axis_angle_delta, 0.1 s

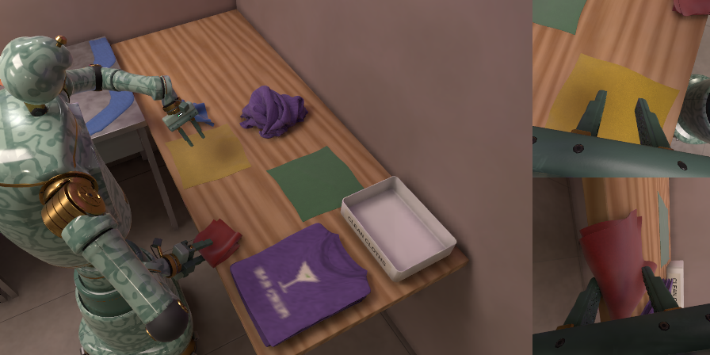R 317 -207 811, 87 24 -43, 41 13 90, 53. L 437 142 942, 27 -48 -84, -96 -14 -22, 38. Base. Camera 207 -928 1984, 27 59 -77, 89 -45 -3

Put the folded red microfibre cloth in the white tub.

right position: -0.3 0.1 0.2; rotation: 0.37 0.70 0.62 0.1; gripper: 3.0
left position: 0.0 0.0 0.0
base: 0.0 0.0 0.0
